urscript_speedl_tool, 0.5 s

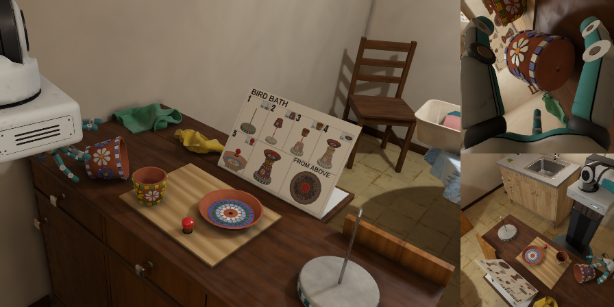R -395 695 1171, 90 42 14, -27 29 92, 158, tips 0 -100 141, 95 -31 141, 58 81 141, -59 81 141, -100 -33 137. Base. Camera 1591, 4 50 87, 100 -8 0

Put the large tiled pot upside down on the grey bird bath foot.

speedl(in_tool([0.013, 0.004, -0.001, 0.05, -0.10, 0.02]), a=5)
rq_move(0)
set_thumb([0.000, 0.000, 0.000])
set_index([0.000, 0.000, 0.000])
set_middle([0.000, 0.000, 0.000])
set_ring([0.000, 0.000, 0.000])
set_little([0.008, 0.003, 0.007])
set_base([0.000, 0.000, 0.000])
